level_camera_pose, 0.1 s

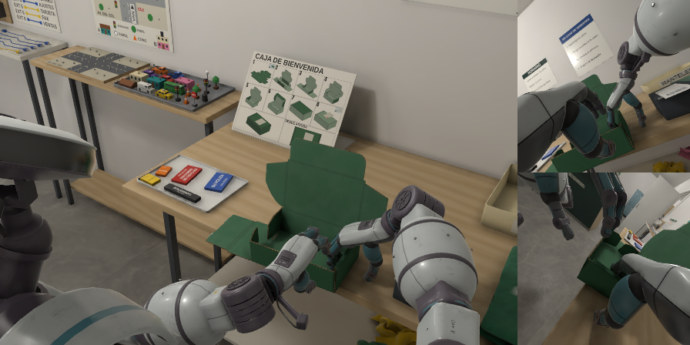R 223 876 969, 1 100 7, -86 -2 51, 58, tips 21 24 153, 30 109 154, 6 95 154. L 118 794 892, 40 72 56, -33 69 -65, 61, tips 22 -17 153, 30 -98 154, 6 -99 154. Base. Camera 898, -1 52 85, 100 1 0
R556719492501600507414498551058t500500500i500500500m500500500 L529699473540572556467569435061t500500500i500500500m500500500 B500500500

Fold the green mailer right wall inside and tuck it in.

R556723492504600505414501551054t500501500i501495501m500498500 L536704475540571557467570436062
